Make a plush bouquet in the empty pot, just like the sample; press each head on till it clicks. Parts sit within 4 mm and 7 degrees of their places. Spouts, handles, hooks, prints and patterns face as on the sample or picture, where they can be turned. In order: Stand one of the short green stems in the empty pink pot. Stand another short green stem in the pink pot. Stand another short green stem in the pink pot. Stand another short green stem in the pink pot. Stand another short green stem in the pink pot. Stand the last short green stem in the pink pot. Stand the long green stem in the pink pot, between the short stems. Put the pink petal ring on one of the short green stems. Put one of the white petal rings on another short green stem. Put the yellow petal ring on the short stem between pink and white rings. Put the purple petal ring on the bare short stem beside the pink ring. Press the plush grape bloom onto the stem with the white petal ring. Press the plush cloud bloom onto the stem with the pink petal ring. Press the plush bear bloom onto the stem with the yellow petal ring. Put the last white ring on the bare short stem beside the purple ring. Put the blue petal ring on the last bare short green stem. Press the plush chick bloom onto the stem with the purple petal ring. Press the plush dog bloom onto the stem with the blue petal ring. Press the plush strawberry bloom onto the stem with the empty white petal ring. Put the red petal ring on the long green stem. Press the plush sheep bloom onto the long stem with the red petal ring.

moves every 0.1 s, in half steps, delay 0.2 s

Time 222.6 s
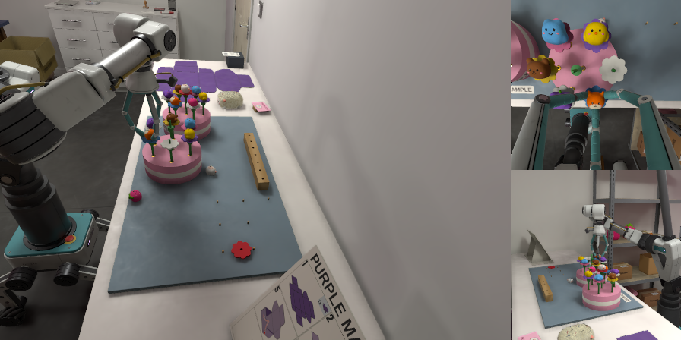C538 R425619441500600500468500405029t500478698i520511698m483509698e402568358

Rt501512497i484486494m510494497
Rt500505499i493494498m504498499
Rt500499500i501500500m499500500
Ri501501500m499501500
Rt500499500i501501500m498501500
Rt500498500i501501500m498501500
Rt500495500i504501500m496502500
Rt500490501i508504501m490506501
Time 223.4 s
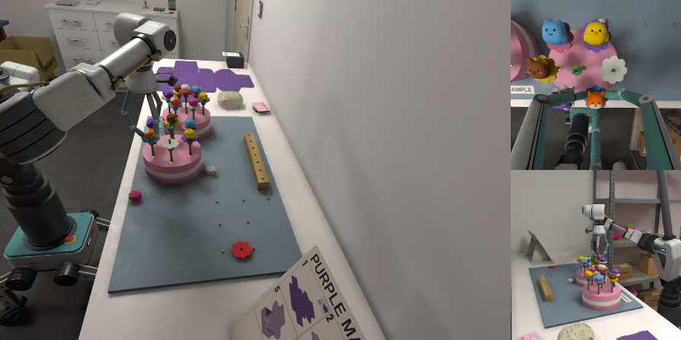C538 R425619441500600500468500405035t500475698i522513699m481510698e402567358

Rt500492501m490506501
hold
Ri502502500
Rt500499500
Rm499501500
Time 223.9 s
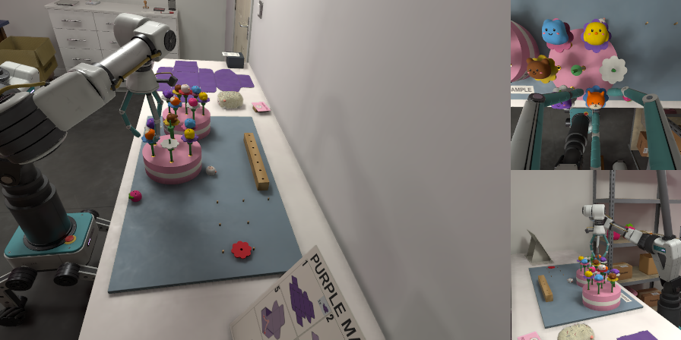C538 R425619441500600500468500405057t500465699i530517700m470517699e402567358

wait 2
R497480500
R498458499
R491442472500506500500
R485440436500512500500
R478460400500522500500
R476488377500530500500e435530403
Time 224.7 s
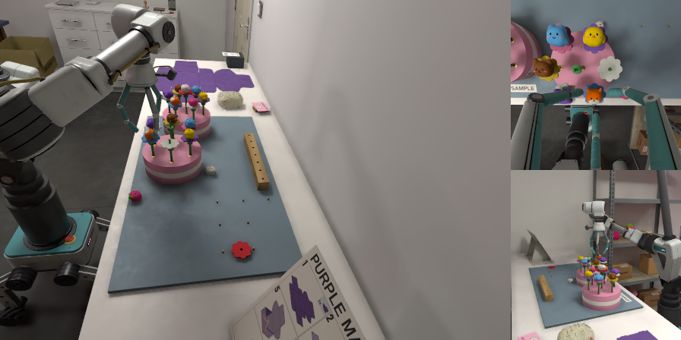C538 R425612437500600500466500406057t500465699i530517700m470517699e400566356

R474528376500536500500e428548395
R477558386498540499500
R481590412498540499500
R487612440498538499500
R491628470499534502500
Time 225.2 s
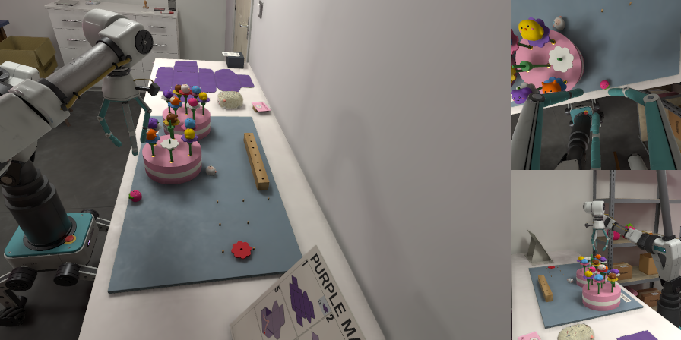C538 R420620412501600500441501419057t500465699i530518700m470517699e386575336

R494632488499528502500e479556465
R496618499500518500500e486544479
R496596502e488532483
R496562502
hold
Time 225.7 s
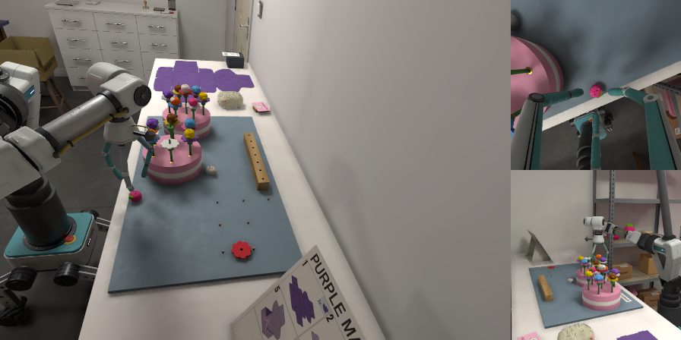C538 R419645409500600500429500429057t500465699i530518700m470517699e382585330

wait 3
R499498502
hold
hold
R499506502
R499516502
R499528502
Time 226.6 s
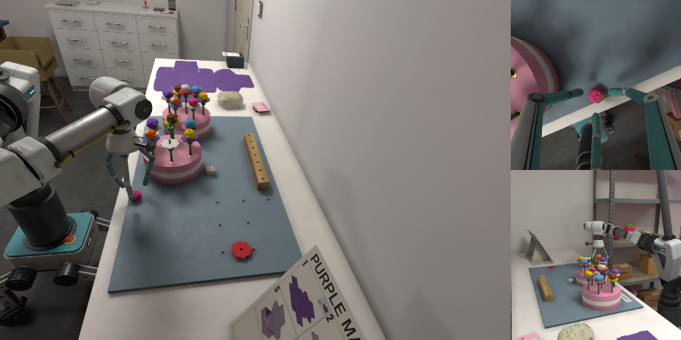C538 R419648409500600500429500429057t500465699i530518700m470517699e382587329

R499532502
R497528500
R496522502
hold
hold
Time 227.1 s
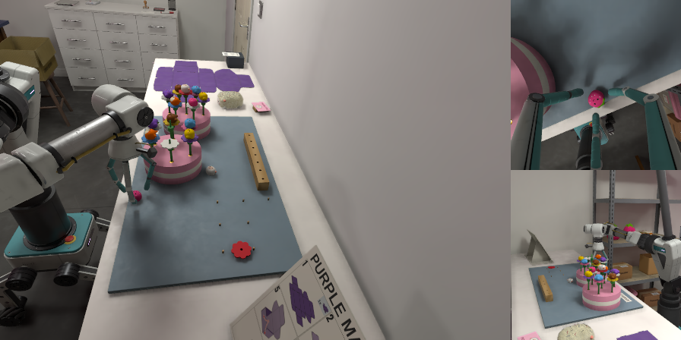C538 R419654409500600500429500429057t500465699i530518700m470517699e382589329

hold
hold
Rt500505500i495497500m504498500
Rt500511500i490494500m509495500
Rt500512500i489494500m510494500
Rt500511500i489494500m510494500
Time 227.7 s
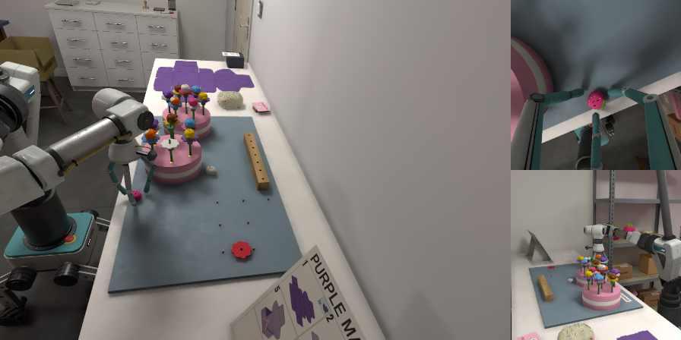C538 R419655409500600500429500429042t500473699i524514700m475514699e382589329

Rt500504500i495497500m509495500
Rt500500501i499499500m501500500
Rt500506498i491495497m507496497
Rt500512496i485491494m513492495
Ri484491494m514492495
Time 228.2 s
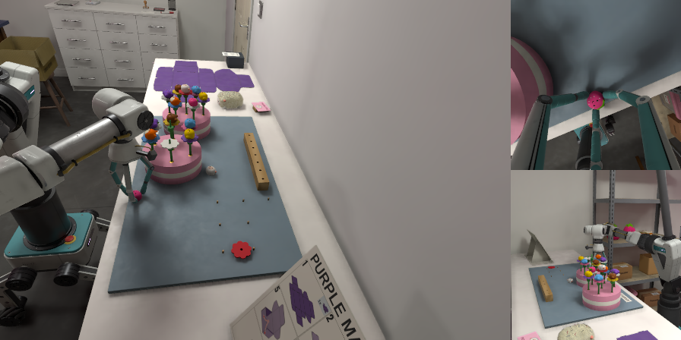C538 R419655409500600500429500429030t500479699i519511700m481511699e382589329

hold
R499484502m515492495
R499460502500498500500t500511497i484490494
R499434502500480500500
R497416503500450500500m516491495
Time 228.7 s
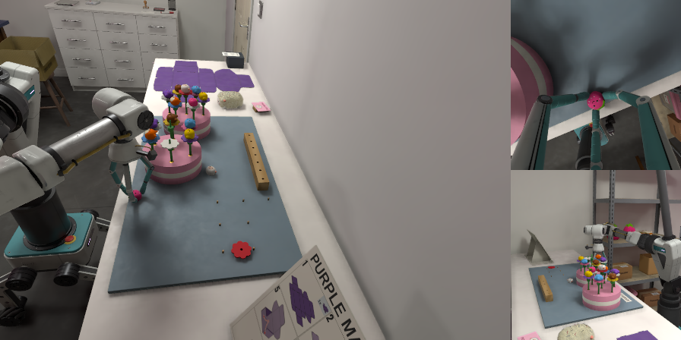C538 R420653409500600500430500429029t500480699i518511699m481511699e382589329

R499412504500422500500m516491494e502478507
R501418506499408502500t500512496i483489493m517491494e507474511
R504428508497402500500i482489493
R507436513498402499500t500514495i480488492m519490493
R509442518500400500500t500515496i479488492m520489493
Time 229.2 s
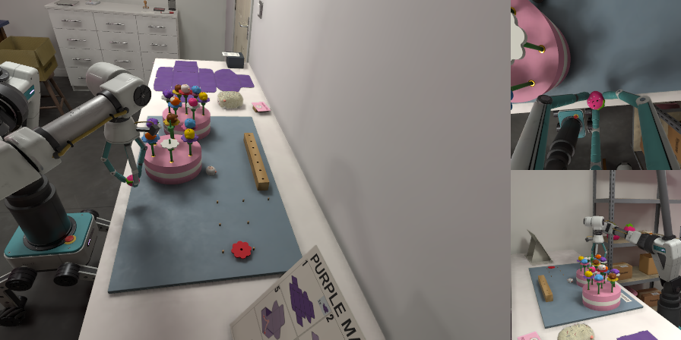C538 R420635409500600500479500402029t500480699i518511699m481511699e383583331

R512446520500400500500
R515450523500400500500t500514496i479487492e521484522
R519452528500400500500e524482525
R520456529500400500500e527484530
R522460533500400500500e527484530
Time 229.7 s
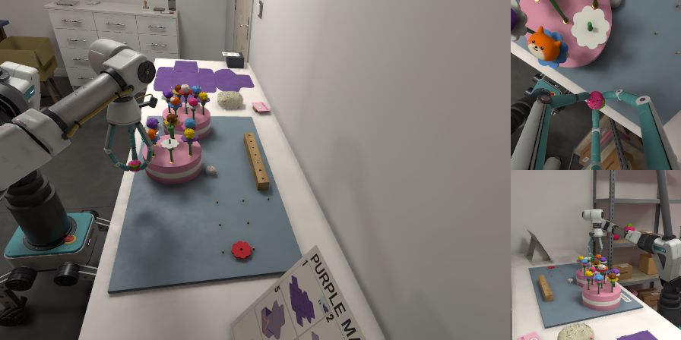C538 R423626413500600500542500409029t500480699i518511699m481511699e388580336

R525464536500400500500
R528466538498402499500
R530466542498402499500e527476537
R533466548501400498500e526472541
R538464554501404498500e525462549
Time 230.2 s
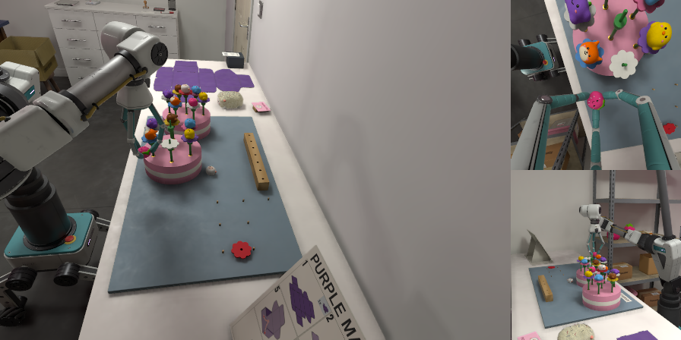C538 R430618421500600500594500465029t500480699i518511699m481511699e395576344

R546462563501408498500e530460561
R549468566498428499500e534464566
R546480563498456499500e533478561
R536492547e524490543
R521498528
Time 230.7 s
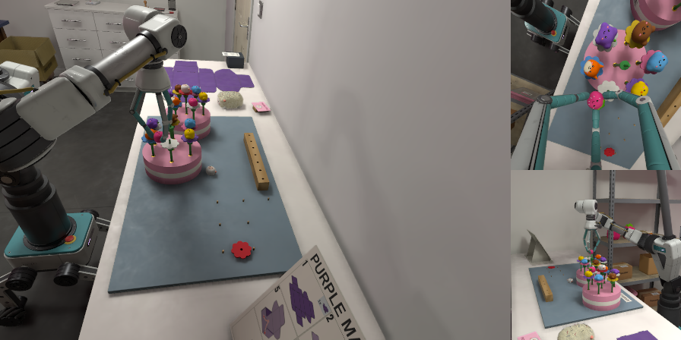C538 R439612432500600500599500516029t500480699i518511699m481511699e402567357

R508498512501500498500
R499496504
hold
hold
hold
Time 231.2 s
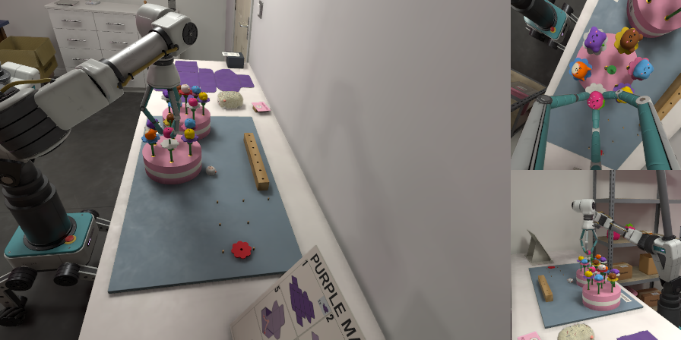C538 R442612436500600500598500518029t500480699i518511699m481511699e403566360

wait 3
R497500500
R497504500
R499510502
R499512502
R499512502
R496512502
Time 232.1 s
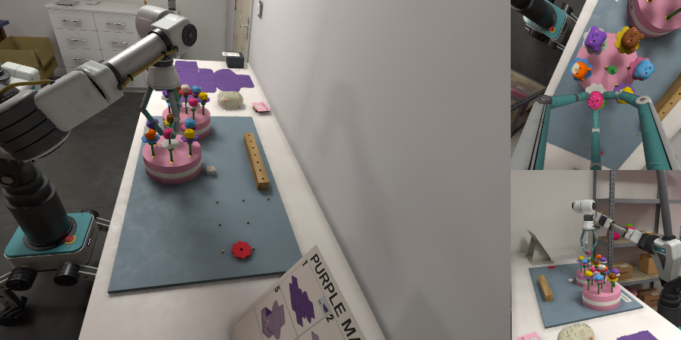C538 R442614436500600500598500518029t500480699i518511699m481511699e403567360

R496512502
R496514502
R499512502
R499512502
R499512502
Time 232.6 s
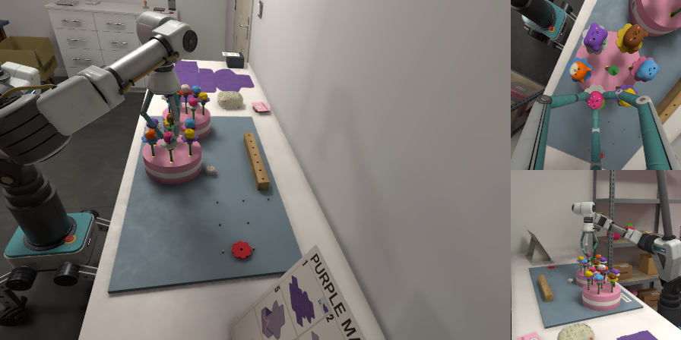C538 R442617436500600500598500518029t500480699i518511699m481511699e404569359

R496514502
R496514502
R496512502
R499512502
hold
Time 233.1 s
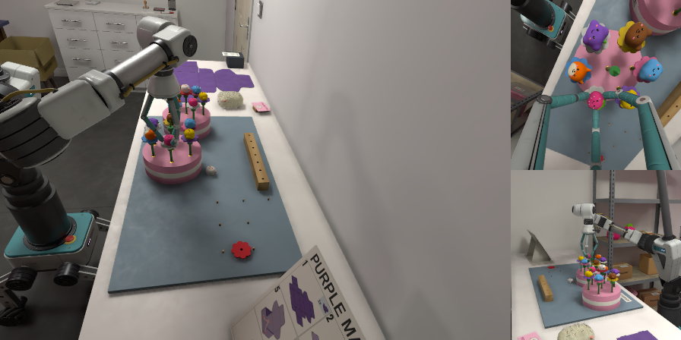C538 R442619436501600500598499518029t500480699i518511699m481511699e404570358

R499498502500500500500
hold
hold
hold
hold
hold
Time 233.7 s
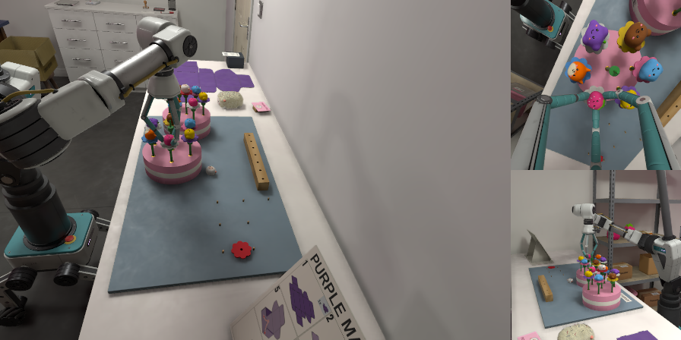C538 R442619436501600501598499518029t500480699i518511699m481511699e404570358

Rt500513497i481489493m518491494
R499500502499498502500t500506498i491495497m508496497
Rt500499500i501500500m499500500
Rt500499500
Rt500498500i501501500m499501500
Rt500498500i501501500m498501500
Rt500496500i503502500m497502500
Rt500490500i509505500m492505500
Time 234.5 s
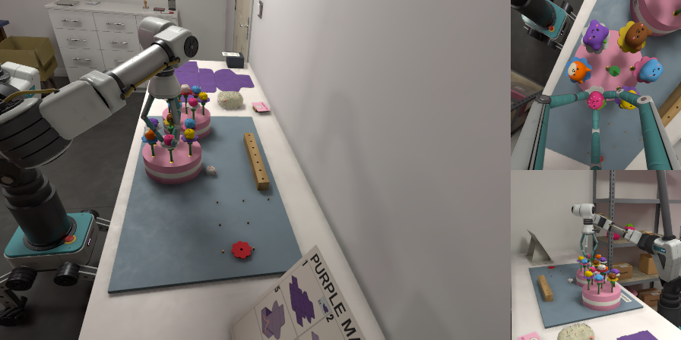C538 R442619436500600500598500519034t500477699i520512700m479512699e404570359

R496498502t500487501i512506500m490506501
Ri509505500
hold
hold
hold
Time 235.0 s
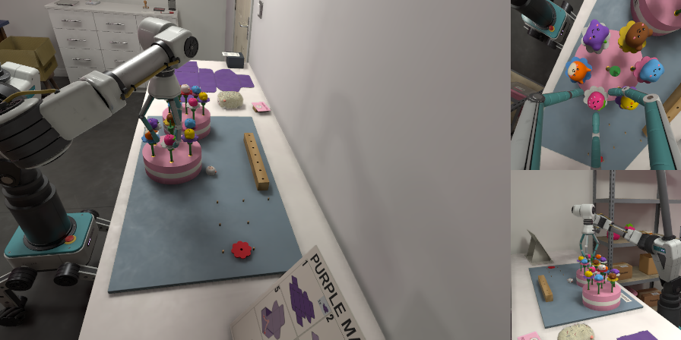C538 R442619436500600500598500519061t500463700i532519700m468518700e404570359

Rm499500500
hold
R499478502
R500452500
R516444480500510500500
R542456452500522500500e480478486
R567492423500540500500e476488473
R582524409500554500500
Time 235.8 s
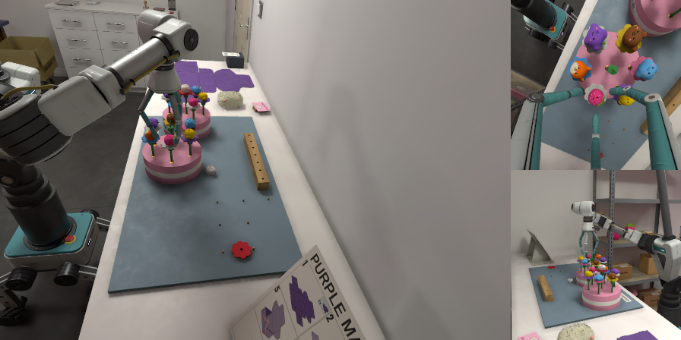C538 R443613434500600500599500516061t500463700i532519700m468518700e403568359

R584548406498566499500
R585560404498576499500
R585562404498582499500
R583560405498586499500
R583562405498588499500e502528491
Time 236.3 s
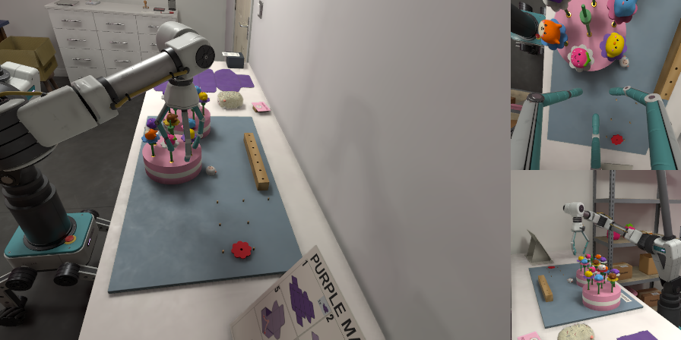C538 R460620415499600500596501474061t500463700i532519700m468518700e400571353

R584562406498590499500
R584562406498590499500
R584562406498586499500
R584562406498580499500
R584562406498574499500
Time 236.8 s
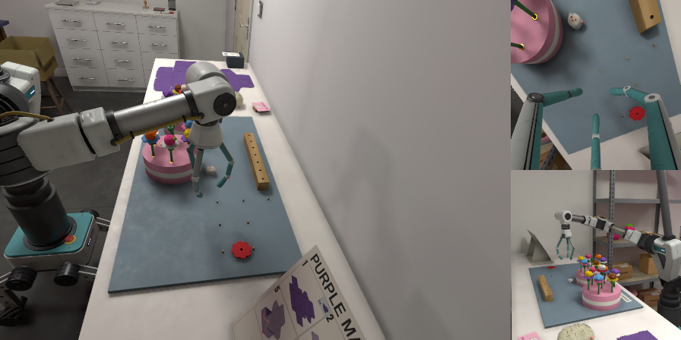C538 R478633395499600501562501421061t500463700i532519700m468518700e402576352

R581562406500564497500
R583560408500554497500
R572554417500536497500
R560544433498520499500
R538528456
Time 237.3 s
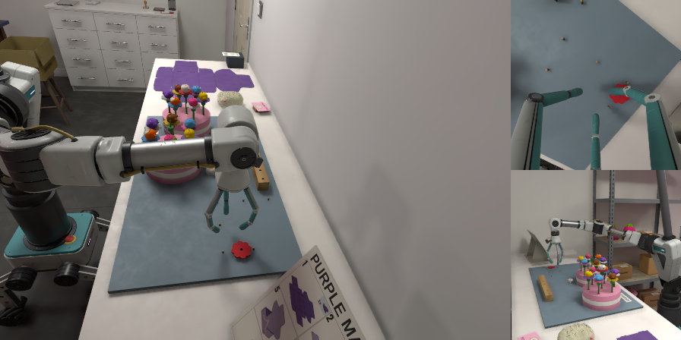C538 R496646375499600502517502402061t500463700i532519700m468518700e409584359

hold
hold
hold
hold
hold
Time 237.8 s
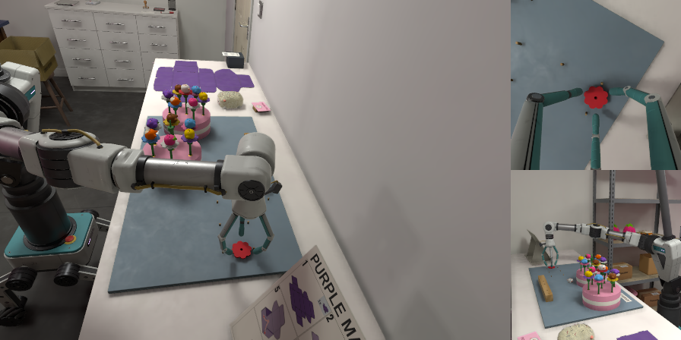C538 R503652367499600501512501401061t500463700i532519700m468518700e413587365

hold
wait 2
R493508502498500499500
R493518502497500497500
R493524502
R495522503
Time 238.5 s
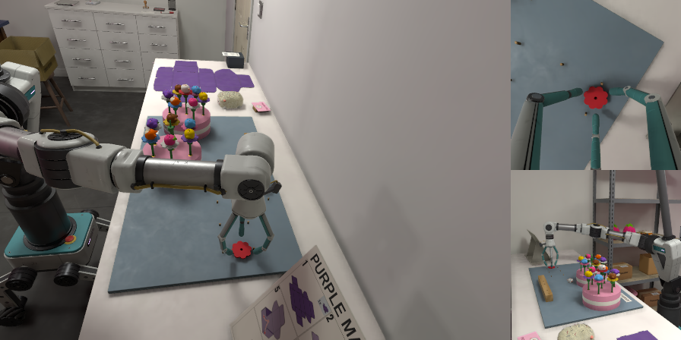C538 R503654367500600500512500401061t500463700i532519700m468518700e413588364

hold
hold
R494498501
hold
hold
hold
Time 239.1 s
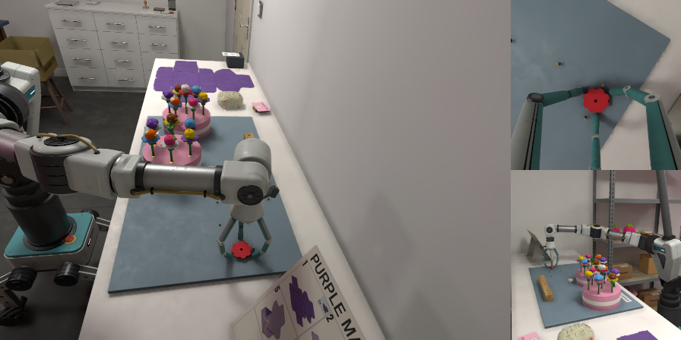C538 R502656367500600500512500401061t500463700i532519700m468518700e412589362

hold
hold
hold
R495496503
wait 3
Rt500505500i496497500m505497500
hold
Rt500505500i496497500
Rm502499499
Rm501500500
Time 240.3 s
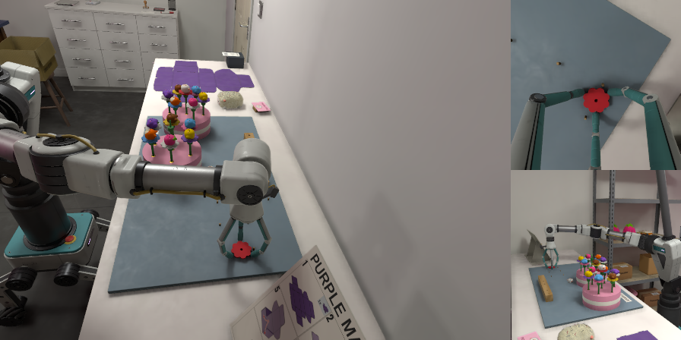C538 R502656367500600500512500401052t500468700i529516700m472516700e412589362

Ri499500500
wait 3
Ri499499500
R496490502i498499500
R496476502
R490454510
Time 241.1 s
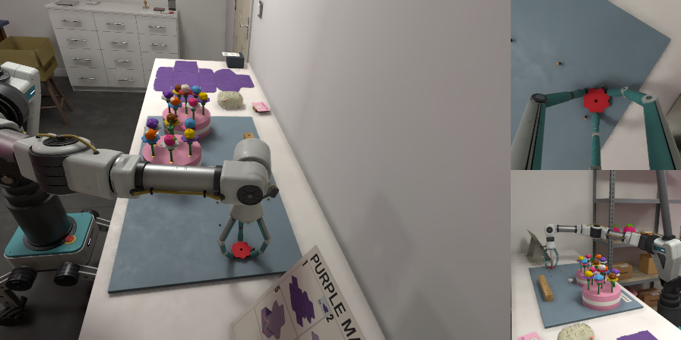C538 R502656367500600500512500401051t500469700i528516700m472516700e412589362

R478430524
R461418545
R443416570500502500500m501499499e473454476
R428424591i498499499
R420432602
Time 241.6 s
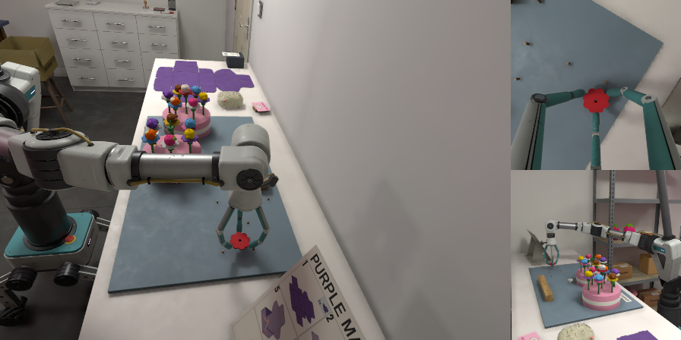C538 R499645372500600499512499401050t500469700i527516700m472516700e409582359

R416438607502502501500
R415440608502504501500
R416440610i499500500m502500500
R416440610e487468503
R416442607502502501500
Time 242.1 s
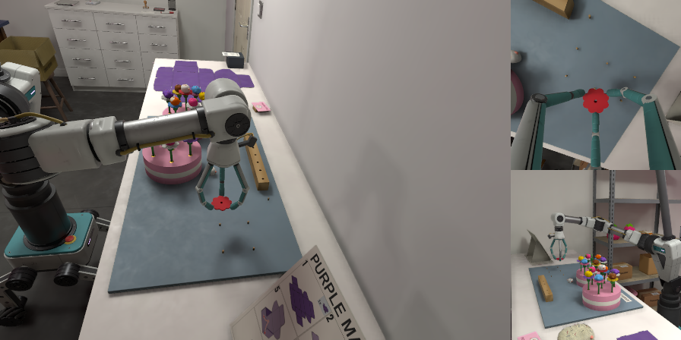C538 R482631395501600499510499400050t500468700i527515699m472516699e403574354

R416442607
R415442608502504501500t500501499
R416442610m502499500
R416442610
R416442607500502500500e506462541
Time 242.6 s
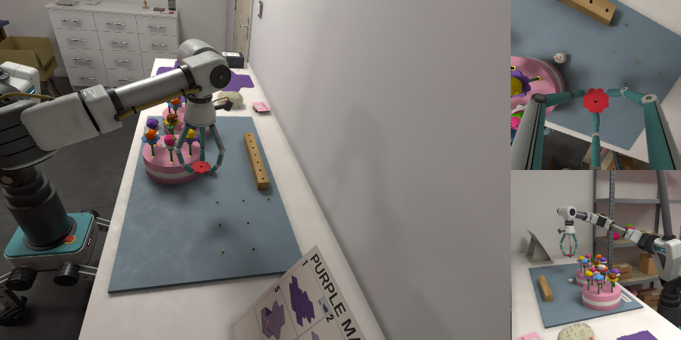C538 R467620415501600500508500400050t500469699i527516699m473516699e401567357

R417442608e503458544
R417442608500502500500t500500501
R417446608502502501500
R418458604
R430480590
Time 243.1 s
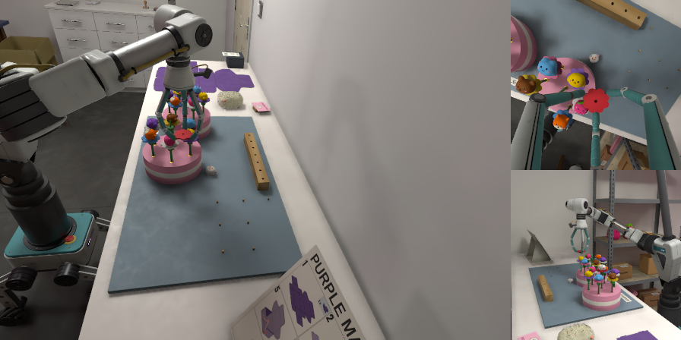C538 R448607440501600500506499400050t500468700i527516699m473516700e402558367

R447508565
R468522539
hold
Rt500501499m502499499
hold
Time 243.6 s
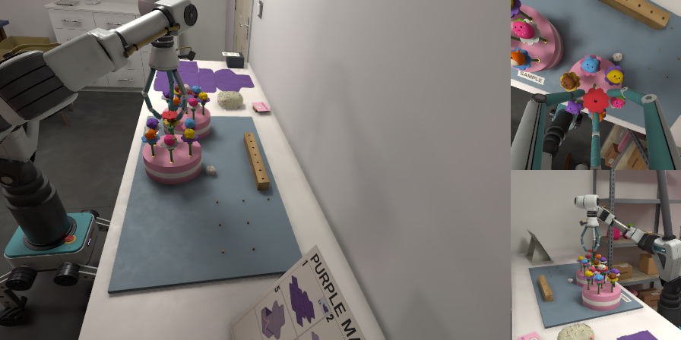C538 R439608452501600500506500400050t500468700i527516699m473516700e404556373

R496498502
Rm502499500
hold
Ri498499500
hold
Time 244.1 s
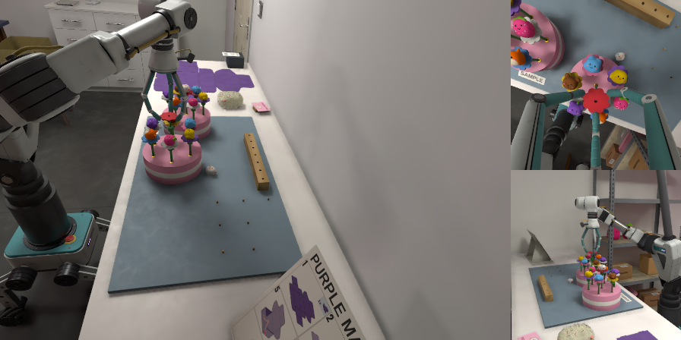C538 R438608453500600500506500400050t500469699i527516699m473516699e404556373

hold
Rt500501500
hold
R499498502
Rm503499500
hold
R499498502
Ri498500499
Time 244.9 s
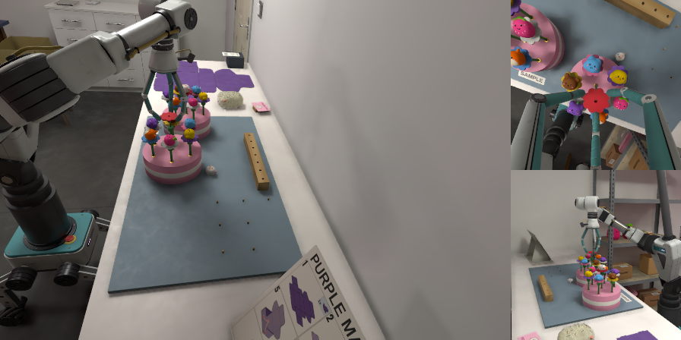C538 R438608453500600500506500400050t500469699i527516700m473516700e404556373

hold
Rm502499499
Rt500501501
hold
R499500502500502500500
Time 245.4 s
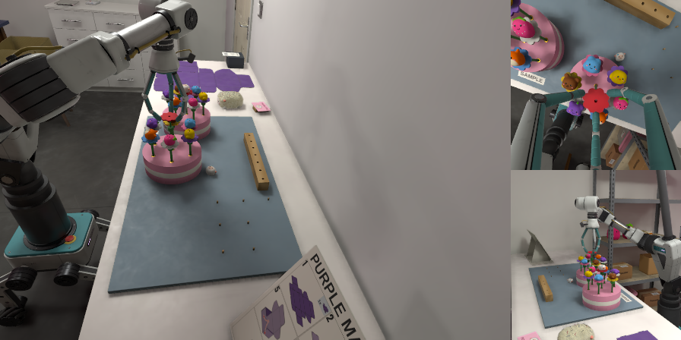C538 R439608453500600500506500400050t500469700i527516699m473516699e404556373

R499504502
R499510502t500501499i498499500e500502497
R497518500
R496526502
R496532502
